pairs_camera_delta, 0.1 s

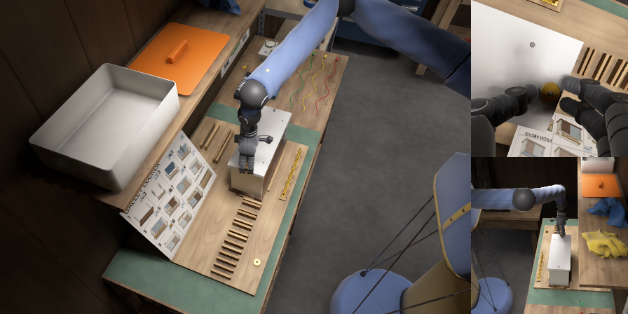R 46 23 1367, 1 61 79, -12 79 -60, 28, tips 0 -26 177, 15 25 178, -15 25 178. Base. Camera 1332, -1 -61 -79

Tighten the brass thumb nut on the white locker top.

position x=-1 y=+0 z=+0 rotation rx=-0.2 ry=-14.2 rz=-18.5 grip=+1 thumb thumb_x=+0 thumb_y=+0 thumb_z=+0 index index_x=+0 index_y=+0 index_z=+0 middle middle_x=+0 middle_y=+0 middle_z=+0 | base forward=+0 left=+0 turn_left=+0.0
